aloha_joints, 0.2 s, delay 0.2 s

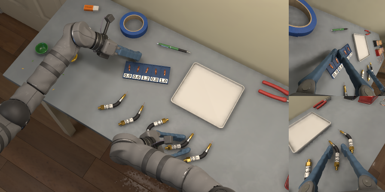R joints 77 16 -113 100 81 -128 1, 557 -133 20, 59 -50 -64, -65 -76 0, 30. L joints 46 17 -16 53 -138 80 -37, 759 181 42, 44 -63 -64, -32 -78 54, 0. Camera 233 -225 1177, 32 24 -92, 53 -85 -3
[0.808, 0.289, -0.274, 0.923, -2.411, 1.392, -0.649, 0.00, 1.340, 0.271, -1.979, 1.748, 1.414, -2.236, 0.018, 0.24]

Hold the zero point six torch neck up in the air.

[0.810, 0.287, -0.274, 0.918, -2.411, 1.391, -0.651, 0.00, 1.332, 0.274, -1.981, 1.736, 1.391, -2.216, 0.001, 0.16]
